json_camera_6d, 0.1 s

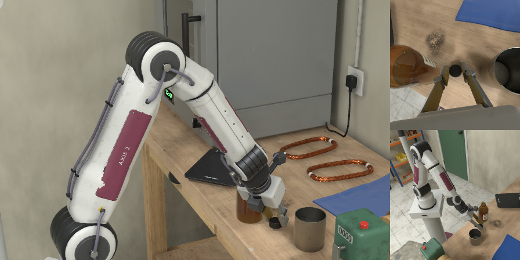R 207 224 1671, 33 56 76, 84 19 -50, 33. Camera 1780, -2 -92 -39
{"arm": {"position": [0.207, 0.224, 1.671], "rotation": [0.429, -0.803, 0.413, 0.843, 0.191, -0.503], "gripper": 0.033}}

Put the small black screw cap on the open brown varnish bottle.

{"arm": {"position": [0.207, 0.193, 1.658], "rotation": [0.429, -0.803, 0.414, 0.843, 0.192, -0.503], "gripper": 0.000}}
